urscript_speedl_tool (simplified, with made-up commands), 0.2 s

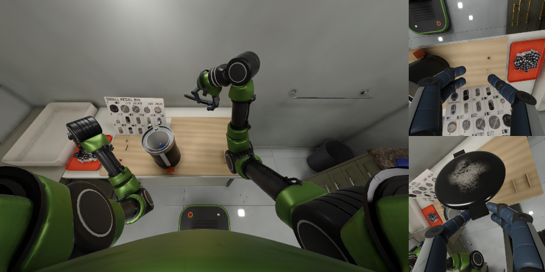R -5 413 424, -21 95 21, 90 27 -33, 29, tips 0 -18 146, 12 24 147, -12 33 147. L -499 608 299, -7 100 5, -98 -8 21, 39, tips 0 28 145, 12 -28 147, -12 -27 147. Base. Head 0 58. Camera 1762, 0 85 53, 100 0 0

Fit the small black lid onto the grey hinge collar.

right: speedl(in_tool([-0.109, -0.261, 0.058, -0.26, -0.20, -0.45]), a=5)
right: rq_move(226)
right: set_thumb([0.000, 0.000, 0.000])
right: set_index([0.000, 0.000, 0.000])
right: set_middle([0.000, 0.000, 0.000])
left: speedl(in_tool([0.000, 0.002, 0.001, 0.00, 0.00, 0.00]), a=5)
left: rq_move(176)
left: set_thumb([0.000, 0.000, 0.000])
left: set_index([0.000, 0.000, 0.000])
left: set_middle([0.000, 0.000, 0.000])
set_base([0.000, 0.000, 0.00])
set_head([0.00, 0.00])
